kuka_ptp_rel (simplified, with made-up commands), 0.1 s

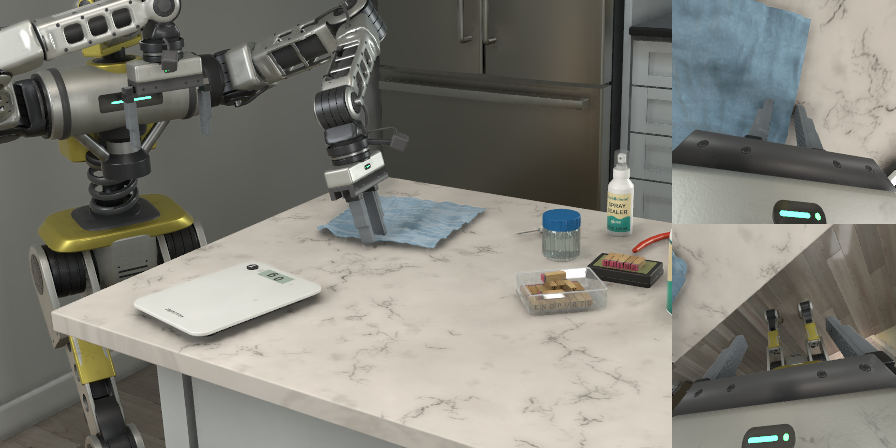R joints 116 18 -81 100 -62 101 -93, 340 -14 1094, 0 0 -100, 0 -100 0, 110. L joints -63 147 53 86 99 -68 78, 551 234 930, 23 14 -96, 52 -85 0, 31. Torso joints 355. Camera 2022 -611 1523, -84 44 -32, 48 87 -5

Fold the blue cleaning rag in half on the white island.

L: GRIP(30.5)
